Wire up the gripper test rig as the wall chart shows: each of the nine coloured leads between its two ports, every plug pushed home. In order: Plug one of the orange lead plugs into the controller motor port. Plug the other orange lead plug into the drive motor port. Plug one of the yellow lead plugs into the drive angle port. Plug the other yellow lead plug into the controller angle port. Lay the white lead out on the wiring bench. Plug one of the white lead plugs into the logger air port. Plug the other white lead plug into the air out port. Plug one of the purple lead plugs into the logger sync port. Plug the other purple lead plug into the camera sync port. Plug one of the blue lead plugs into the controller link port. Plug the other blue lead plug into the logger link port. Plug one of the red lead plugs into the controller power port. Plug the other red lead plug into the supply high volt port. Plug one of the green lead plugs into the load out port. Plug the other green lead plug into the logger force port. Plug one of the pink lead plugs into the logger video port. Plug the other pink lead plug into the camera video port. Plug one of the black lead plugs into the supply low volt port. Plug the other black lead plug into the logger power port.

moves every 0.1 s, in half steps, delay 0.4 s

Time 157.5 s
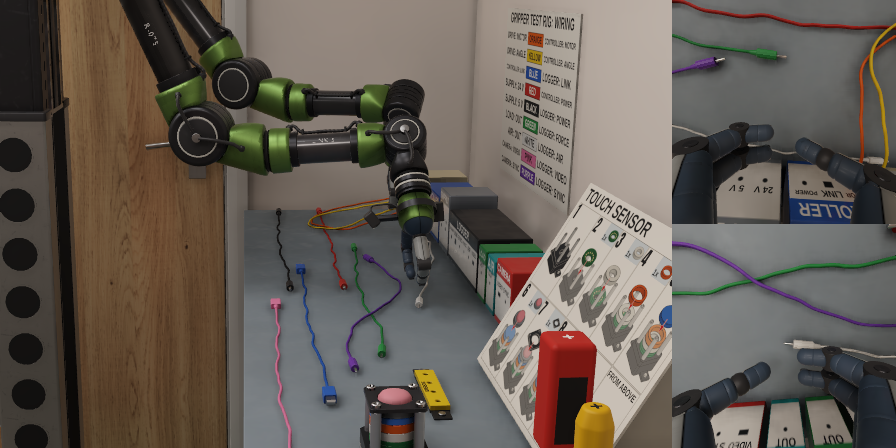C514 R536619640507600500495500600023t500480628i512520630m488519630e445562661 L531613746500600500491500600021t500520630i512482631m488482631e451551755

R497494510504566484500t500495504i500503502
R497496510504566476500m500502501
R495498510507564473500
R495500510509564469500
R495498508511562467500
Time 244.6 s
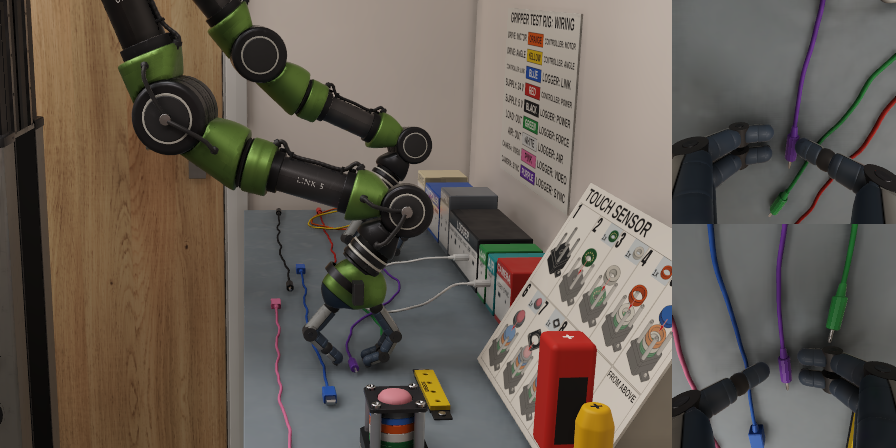C514 R507633575500600500599500513027t500477630i512521631m488521631e444546585 L520633714500600500409500460021t500519629i512482631m488482630e462533708

hold
hold
R498514500 L496512498
R500526500 L492524498500500502500
R500524502 L492524498
R502516502
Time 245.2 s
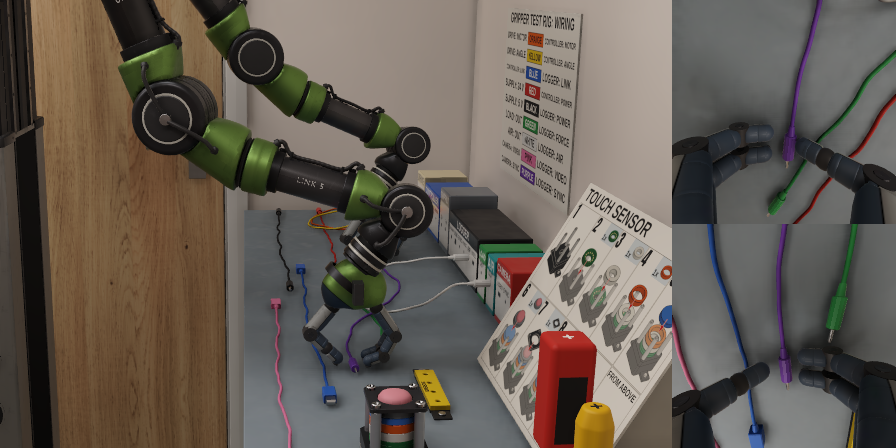C514 R507633575500600500599500513027t500477630i512521631m488521631e444546585 L519633714501600500409501460021t500519630i512482631m488482630e461534708

hold
Rt500499502
Lt500503503m500500501
Rt500499503i500501501m500501501 Li500500501
Rt500500501i500499500m500499500 Lt500499503i500503501m500503501
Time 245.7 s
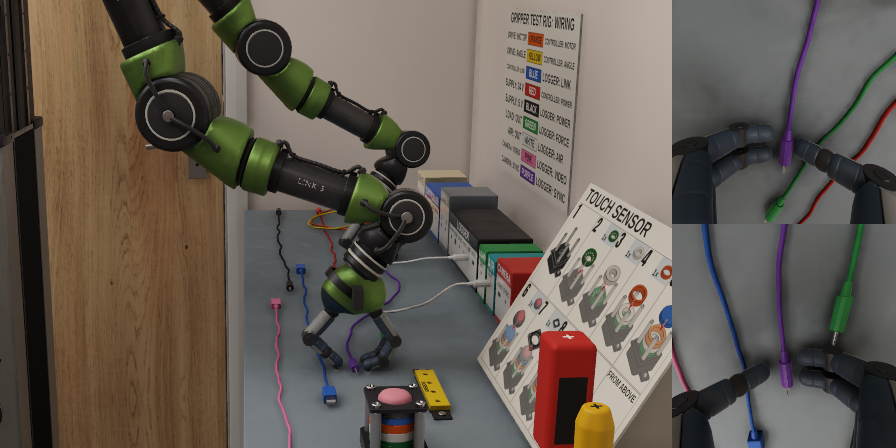C514 R507634575500600499599500513026t500478628i512521630m488521630e446545585 L519634714500600500409500460019t500517628i512482630m488482630e465530708

Rt500505499i500495499m500495499 L496514500t500498502i500504501m500504501
Rt500510496i500491497m500491497 Li500504501m500504501
R500514500t500512494i500490496m500490496 Lt500497502i500504501m500505501
Rt500510496i500492497m500492497 Li500504501m500504501
Rt500507498i500494499m500494499 Lt500498502i500504501m500504501
Ri500495501m500495501 Lt500503502i500504501m500499501
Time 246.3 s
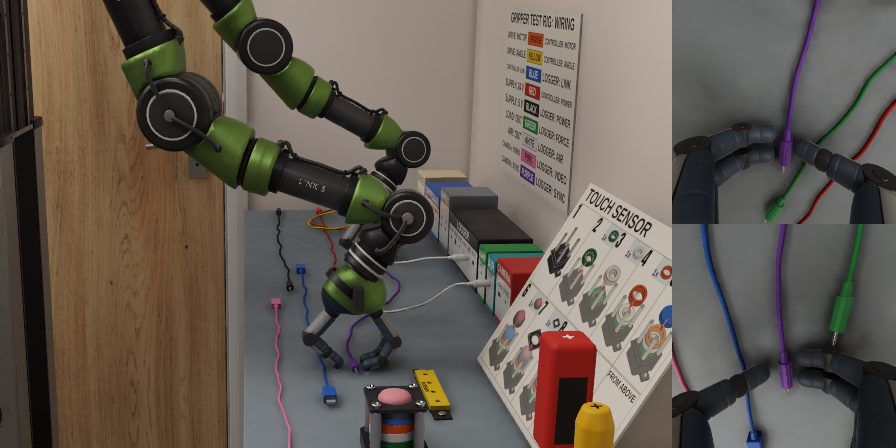C514 R507635575500600500599500513018t500482626i512517628m488517628e447545585 L519635714500600500409500460013t500516627i512485630m488485630e466529709

Rt500505499m500494500 L488514497t500501501i500501500m500501500
Rt500506498i500494499m500493499 Lt500495498i500504498m500504498
Rt500507498i500494499 Lt500490495i500507496m500508496
Lt500489494i500508496m500509496
hold
